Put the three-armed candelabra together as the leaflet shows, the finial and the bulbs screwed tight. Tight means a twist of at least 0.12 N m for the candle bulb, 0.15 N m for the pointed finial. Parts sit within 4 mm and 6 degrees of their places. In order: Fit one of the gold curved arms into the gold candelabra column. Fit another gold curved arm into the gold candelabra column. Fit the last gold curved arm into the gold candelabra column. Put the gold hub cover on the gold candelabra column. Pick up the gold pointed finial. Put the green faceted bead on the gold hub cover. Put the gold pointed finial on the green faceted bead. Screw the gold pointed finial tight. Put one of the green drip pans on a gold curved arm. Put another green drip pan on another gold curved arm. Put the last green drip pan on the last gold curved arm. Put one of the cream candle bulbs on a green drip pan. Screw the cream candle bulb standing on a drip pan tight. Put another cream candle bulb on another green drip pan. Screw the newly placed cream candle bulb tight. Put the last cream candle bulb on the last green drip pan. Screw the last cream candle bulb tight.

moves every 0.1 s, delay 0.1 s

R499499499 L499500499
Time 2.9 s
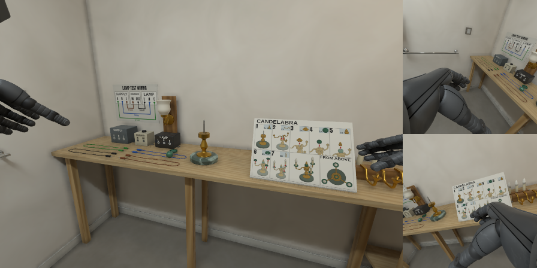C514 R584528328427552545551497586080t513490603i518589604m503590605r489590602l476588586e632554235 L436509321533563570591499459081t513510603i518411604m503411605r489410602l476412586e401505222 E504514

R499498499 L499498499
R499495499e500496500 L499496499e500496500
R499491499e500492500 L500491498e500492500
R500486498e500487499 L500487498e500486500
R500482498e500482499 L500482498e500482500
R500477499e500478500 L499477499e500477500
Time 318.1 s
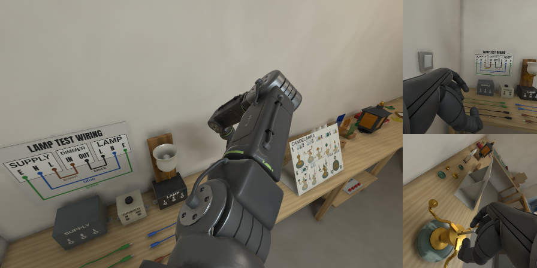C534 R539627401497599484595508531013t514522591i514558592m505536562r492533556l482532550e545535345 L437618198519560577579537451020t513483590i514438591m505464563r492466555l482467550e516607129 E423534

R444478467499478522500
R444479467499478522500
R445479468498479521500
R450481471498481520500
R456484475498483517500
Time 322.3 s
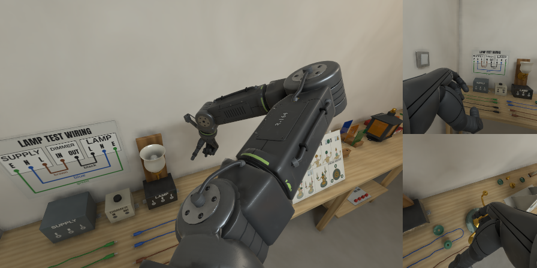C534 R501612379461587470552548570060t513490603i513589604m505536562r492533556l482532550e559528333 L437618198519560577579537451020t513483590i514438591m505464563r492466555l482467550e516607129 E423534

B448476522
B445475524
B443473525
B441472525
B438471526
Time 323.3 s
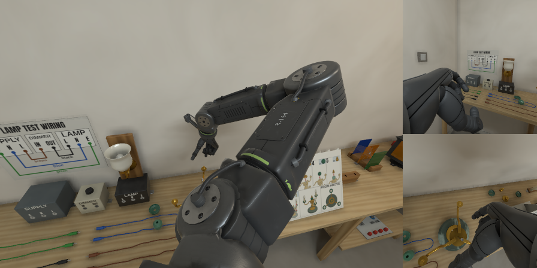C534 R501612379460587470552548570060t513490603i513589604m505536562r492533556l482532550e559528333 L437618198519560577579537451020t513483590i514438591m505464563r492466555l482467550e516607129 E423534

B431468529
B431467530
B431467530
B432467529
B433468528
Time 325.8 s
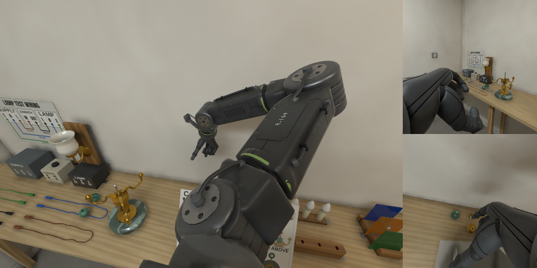C534 R500612379460587470552548570060t513490603i513589604m505536562r492533556l482532550e558528333 L437618198519560577579537451020t513483590i514438591m505464563r492466555l482467550e515607129 E423534

hold
hold
hold
hold
hold
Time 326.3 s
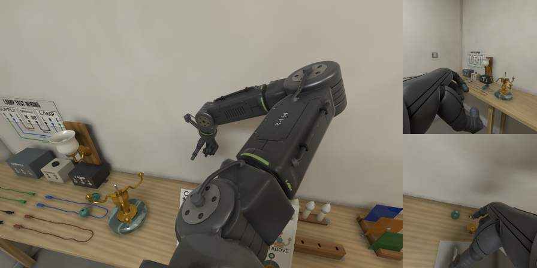C534 R501612379460587470552548570060t513490603i513589604m505536562r492533556l482532550e559528333 L437618198519560577579537451020t513483590i514438591m505464563r492466555l482467550e516607129 E423534

hold
hold
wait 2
R504505501500504499500t500507501i500493501
R508511503501508497500t500512501i500487502
R514521507501514495500t500515501i500483501
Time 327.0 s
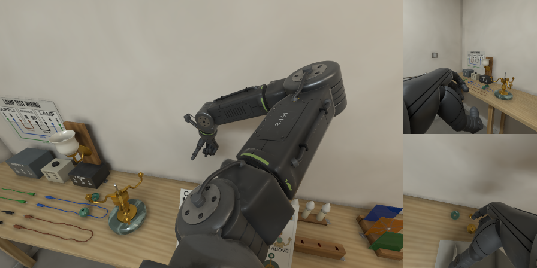C534 R501612379460587470553548570058t513491604i513587604m505536562r492533556l482532550e559528333 L437618198519560577579537451020t513483590i514438591m505464563r492466555l482467550e516607129 E423534

R518529509501518492500t500513500i500486500
R522539510501523489500t500503500i500497500
R525548509501526485500t500513500i500488500m500500498r500501498l500501499
R526555505500528483500t500503500i500498500m500501500r500501500l500501500
R527558501500528482500t501513499i501488499m500500499r500500499l500500499
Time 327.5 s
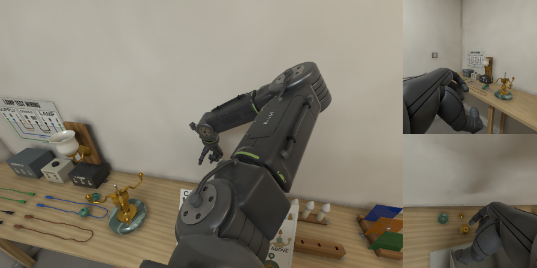C534 R508625383464591481574540554033t513507605i513570605m505536562r492533555l482533550e553530339 L437618198519560577579537451020t513483590i514438591m505464563r492466555l482467550e516607129 E423534

R527558496499527483500t500498500i500504500m500500501r500500501l500500501
R527556493499525484500
R526553492499524485500
R525551491499522486500
R525549491499522487500
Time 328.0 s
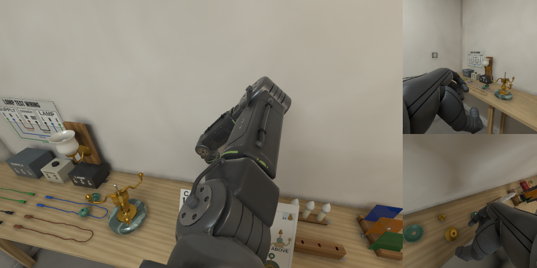C534 R520648383480597489595522522029t513511605i513568605m505537562r492534555l482533550e539542349 L437618198519560577579537451020t513483590i514438591m505464563r492466555l482467550e516607129 E423534

R524548491499521488500
R522545492499520489500
R520541493499518490500
R517533494500515491500
R513525495500511493500
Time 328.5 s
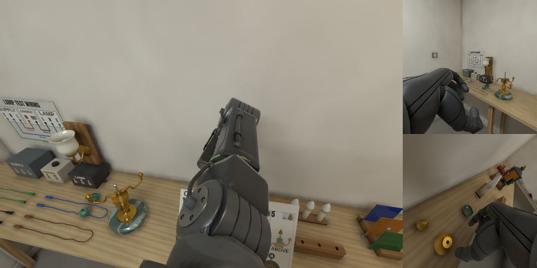C534 R529668380493599491600506492030t513510605i513569605m505537562r492534555l482533550e526557354 L437618198519560577579537451020t513483590i514438591m505464563r492466555l482467550e516607128 E423534

R508515497500507496500
hold
hold
hold
hold
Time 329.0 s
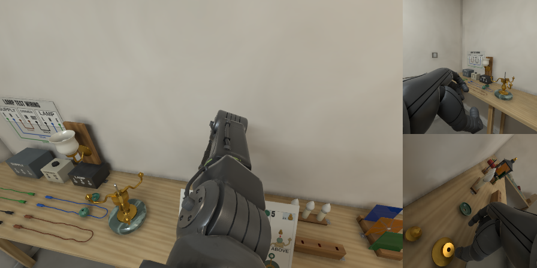C534 R533675379498600491598500482030t513510605i513569605m505537562r492534555l482533550e521564355 L437618198519560577579537451020t513483590i514438591m505464563r492466555l482467550e516607129 E423534

R497505497
R495511496
R492518494
R490523493
R492526493
R494526494
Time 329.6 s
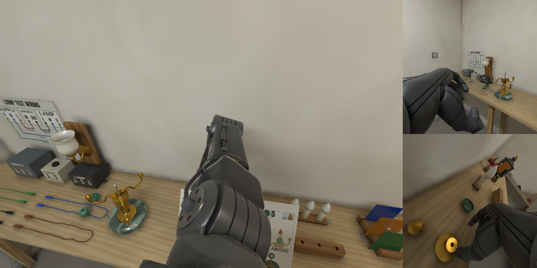C534 R531680378498600491598500482030t513510605i513569605m505537562r492534555l482533550e518569355 L437618198519560577579537451020t513483590i514438591m505464563r492466555l482467550e516607129 E423534

R497524496
R499521497e486521495
R500517498
R500513498501499500500
R499508499
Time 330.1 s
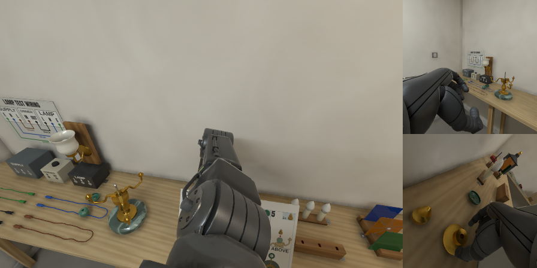C534 R530689376498600491598500482030t513510605i513569605m505537562r492534555l482533550e513578353 L437618198519560577579537451020t513483590i514438591m505464563r492466555l482467550e516607129 E423534

hold
hold
hold
Rt500503500i500497500
Rt500505500i500495500
Rt500505500i500495500
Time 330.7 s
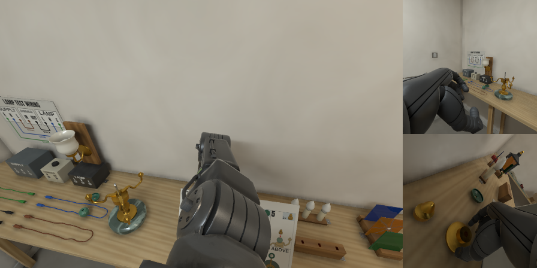C534 R529692376498600492598500483030t513510605i513569605m505537562r492534555l482533550e512580352 L437618198519560577579537451020t513483590i514438591m505464563r492466555l482467550e516607129 E423534

Rt500505500i500495500
Rt500505500i500495500
Ri500495500
Rt500505500i500495500
Rt500505500i500495500
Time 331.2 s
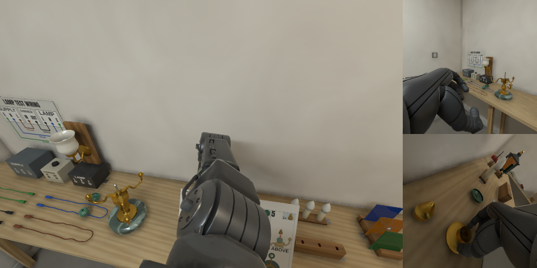C534 R529692376498600492598500483018t513518605i513560605m505537562r492534555l482533550e512580352 L437618198519560577579537451020t513483590i514438591m505464563r492466555l482467550e516607129 E423534

Rt500505500i500495500
Rt500505500i500499500
Rt500504499i501495499
Rt500509497i501490497m500500498r500500498l500500498
Rt501514495i502484495m500500497
Rt501515495i502484495r500500497l501500498
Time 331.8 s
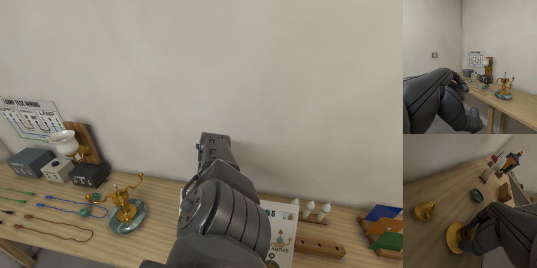C534 R529692376498600492598500483012t513522604i513557605m505537561r492534555l482533549e512580352 L437618198519560577579537451020t513483590i514438591m505464563r492466555l482467550e516607129 E423534

R500498499t501515496m500500497l501500498
R500491499t501509498i502491498m500500497r500500498
R500482499t500505499i501494499r500500498l500500498
R501471499m500500497r500500498l500500498
R501464499t500506499r500500498
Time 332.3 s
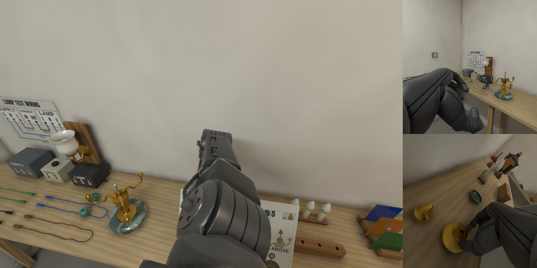C534 R529689376498600492599500483005t513526604i514552604m506537557r492534551l482533546e513578352 L437618198519560577579537451020t513483590i514438591m505464563r492466555l482467550e516607128 E423534

R501465498t500505499i500496499m500500498r500501498l500501498
R500470498t500505499i500495499m500501498
R500481499t500499502i500501502m500500507r500500506l500499505
R500490499t500499502i500501502
Rt500500502i500500502
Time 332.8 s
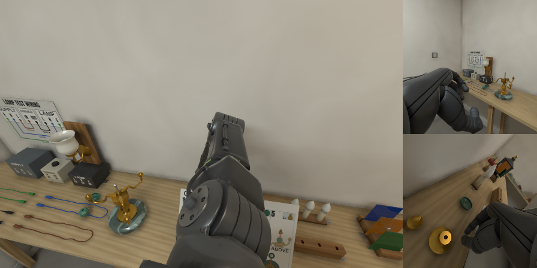C534 R529677376498600492598500483000t513530604i514548605m506536558r492534552l482533547e519566355 L437618198519560577579537451020t513483590i514438591m505464563r492466555l482467550e516607129 E423534

Rt500504500i500496500
Rt500505500i501494500
Rt500505500i501493499
Rt499500501i500500501m499500503
Rt499487502i500512502m499502515
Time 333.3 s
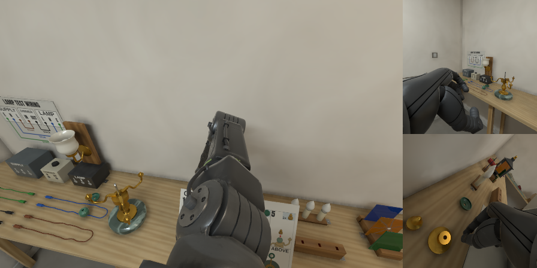C534 R529677376498600492598500483000t513534605i514544606m506537562r492534556l482533550e520565355 L437618198519560577579537451020t513483590i514438591m505464563r492466555l482467550e516607128 E423534

Rt500475502i502534502m498519535
Rt501467500i503537500m500537538
Rt501467496i504532497m501546527
Rt500477496i504517497
Ri503509498m501520501
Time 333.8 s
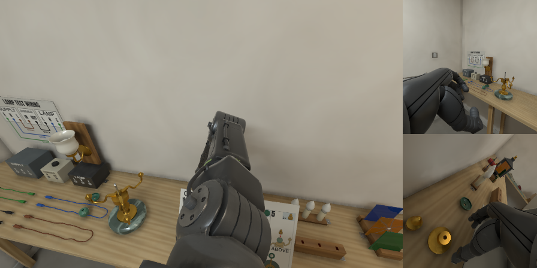C534 R530677376498600492598500483069t513498605i517583606m505576606r492534556l482533550e520565355 L437618198519560577579537451020t513483590i514438591m505464563r492466555l482467550e516607128 E423534

Ri502504499m500510499
hold
Rt500501501i500497501m500499500
Rt500507501i500491501m500491500
Rt500512501i500488501m500488500
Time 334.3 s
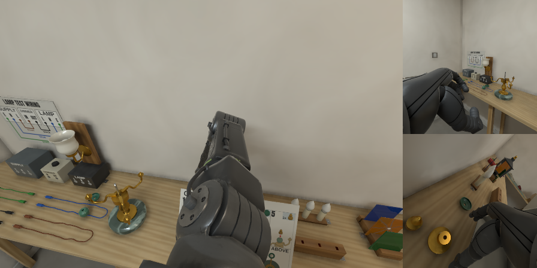C534 R530677376498600492598500483080t513490603i520587605m505588605r492534556l482533550e520565355 L437618198519560577579537451020t513483590i514438591m505464563r492466555l482467550e516607128 E423534

Rt500512501i500489500m500488500
Ri500490500m500488500
Rt500504499i500496500m500495500
Rt500504499i500497500m500495500
Ri500497500m500497500
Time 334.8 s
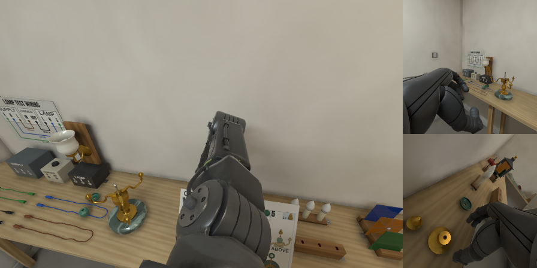C534 R530677376498600492598500483056t513503605i520572606m505572605r492534556l482533550e520565355 L437618198519560577579537451020t513483590i514438591m505464563r492466555l482467550e516607128 E423534

Rt500504500
hold
Rt500502500
Rt500499500i500501500
Rt500504500i500498500m500497500r500500499l500500499
Rt500502500i500500499m500499500r499500500l501500500
Rt500504500i500498500m500498500
Rt500500499i500501500m500501500
hold
R500505502t500499500
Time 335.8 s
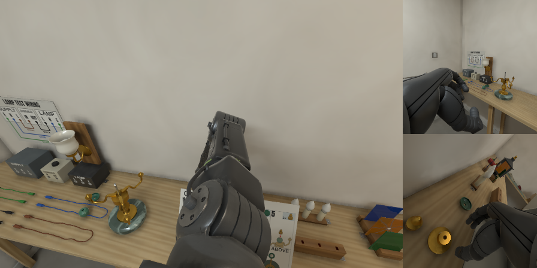C534 R530677376498600492598500483044t513511604i520568606m505568605r491534556l483533550e520565355 L437618198519560577579537451020t513483590i514438591m505464563r492466555l482467550e516607128 E423534

R501511506
R501520508
R501526509
R500529506
R500528502
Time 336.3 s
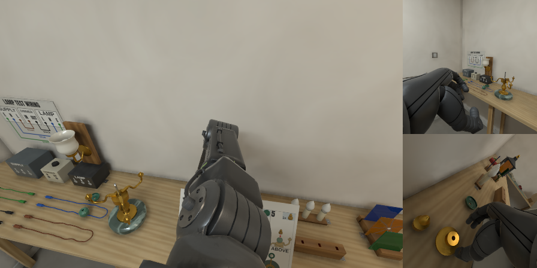C534 R530682378498600491598500483046t513510605i520569606m505568605r491534556l483533550e516571354 L437618198519560577579537451020t513483590i514438591m505464563r492466555l482467550e516607129 E423534

R500523499
R500518498
R500511498
R500506498
hold
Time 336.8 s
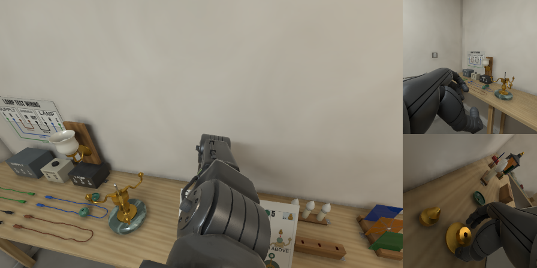C534 R530692379498600491598500483046t513510605i520569606m505568605r491534556l483533550e512582351 L437618198519560577579537451020t513483590i514438591m505464563r492466555l482467550e516607129 E423534

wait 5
R501499500
hold
hold
hold
Rt500504500i500496500m500495500
Rt500505500i500495500
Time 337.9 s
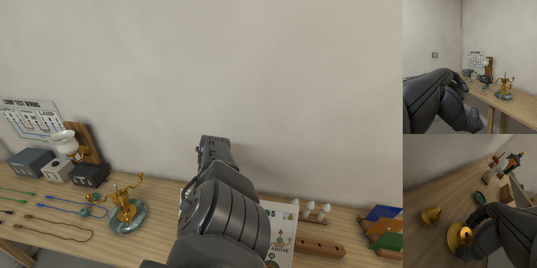C534 R530692379498600492598500483046t513510605i520569606m505568605r491534556l483533550e511582351 L437618198519560577579537451020t513483590i514438591m505464563r492466555l482467550e516607128 E423534

Rm500495500
Rt500505500i500494500m500495500
Rt500505500i500494500m500495500
Ri500494500m500495500
Rt500505500i500494500m500495500
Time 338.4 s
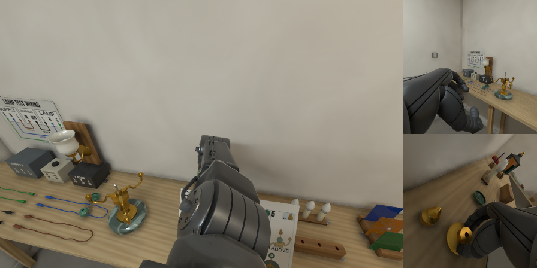C534 R530692379498600492598500483033t513516605i520562606m505561605r491534556l483533550e511582351 L437618198519560577579537451020t513483590i514438591m505464563r492466555l482467550e516607129 E423534

Rt500505500i500494500m500495500
Rt500505500i500494500m500495500
Rt500500499i500498500m500495500
Ri500499499m500495500
R500499499t500506499i500495499m500499499
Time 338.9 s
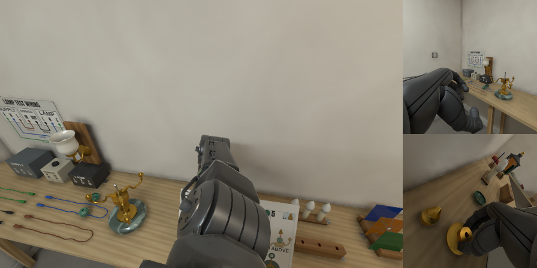C534 R530692379498600492598500483022t513519605i520555606m505554606r491534556l483533550e512582351 L437618198519560577579537451020t513483590i514438591m505464563r492466555l482467550e516607129 E423534

Rt501513498i499493498m500498498r500500498l500500499
Rt501516497i499493498m500497498l500500498
R500496499t501514497i499493498m500496498r500500497
R500489499i499492498l501500498
R500479499m500495498r500500498l501500498
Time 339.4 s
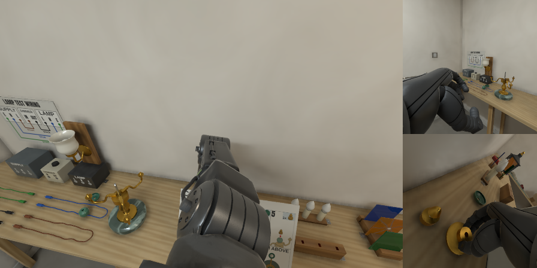C534 R530692379498600492598500483020t512521605i520555606m505553605r491534554l482533548e512582351 L437618198519560577579537451020t513483590i514438591m505464563r492466555l482467550e516607128 E423534

R500468499500501500500t502513497r500500498
R501462499t502514496i499491497r500500498l500500498
R501464499t502516496i498490497m500494498r500500498l500500498
R500472499r500500498
R500483499r500501498l500501498
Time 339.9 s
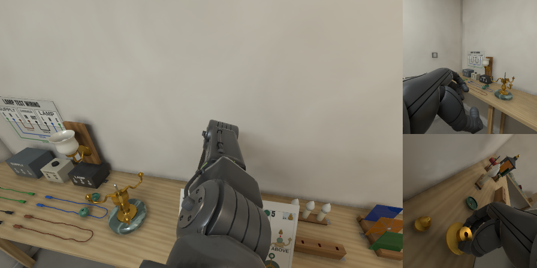C534 R530681379498600492598500482019t513521605i521554606m505553605r491533551l482533546e517570354 L437618198519560577579537451020t513483590i514438591m505464563r492466555l482467550e516607128 E423534

Rr500501498
hold
hold
Rr500501499l500501499
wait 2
R500499498
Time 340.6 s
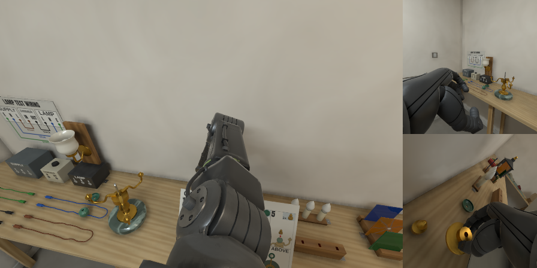C534 R530677379498600492598500482019t513521605i520554606m505553605r492535548l482535543e519567355 L437618198519560577579537451020t513483590i514438591m505464563r492466555l482467550e516607128 E423534

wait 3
R495495500501496501500
R489490501501492502500
R480484502502486504500
R474479503502481506500
R466474505502476508500
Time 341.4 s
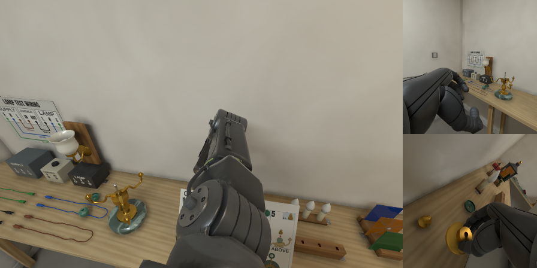C534 R527675379497600492599502489019t513521605i520554606m505553605r492535548l482535543e521564355 L437618198519560577579537451020t513483590i514438591m505464563r492466555l482467550e516607128 E423534

R461470506503471509500r500501499
R459467506503468508500
R460466505503467507500
R462467504502466506500
R466469503502466504500e519486495
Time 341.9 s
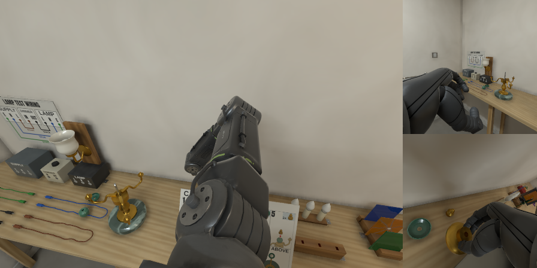C534 R510662382489599492594513533019t513522605i520555606m505553605r492536547l482535543e528555354 L437618198519560577579537451020t513483590i514438591m505464563r492466555l482467550e516607128 E423534

R470471501501465502500t503516496e515489495
R474472500501465500500e514490495
R476474498501465499500
R475475496502465498500
R470475496502465499500t501516496i499489497
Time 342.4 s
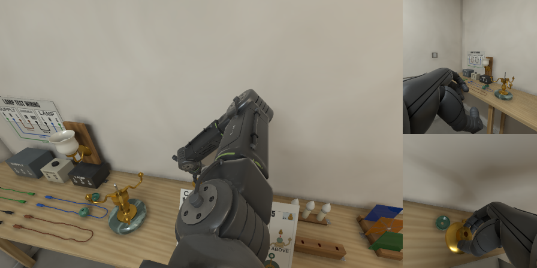C534 R499651382493599489567513573019t514522605i520555606m505552605r492536547l482535543e534550352 L437618198519560577579537451020t513483590i514438591m505464563r492466555l482467550e516607128 E423534

R464475496503465499500
R455474496503466501500
R446474495503466503500
R438474495503466505500
R432474495503467506500
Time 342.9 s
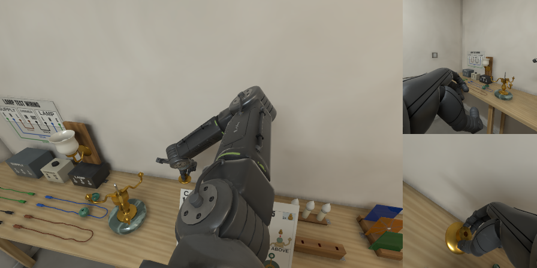C534 R482641381497599490525510596019t514522605i521555606m506552605r492536547l482535543e535547352 L437618198519560577579537451020t513483590i514438591m505464563r492466555l482467550e516607128 E423534

R430475495503468506500t500516495
R430476494503468505500
R432479492503469503500
R434481490503470502500
R437483489504471501500
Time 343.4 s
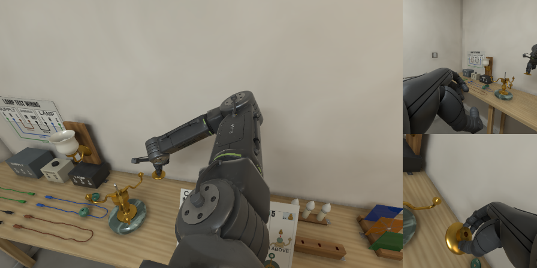C534 R454632379496600492480507598019t513522605i521554606m506552605r492536547l482535543e529551354 L437618198519560577579537451020t513483590i514438591m505464563r492466555l482467550e516607128 E423534

R439484488504472500500
R441485487505472499500
R444487486505473498500
R448488486505475497500
R454490486504478497500
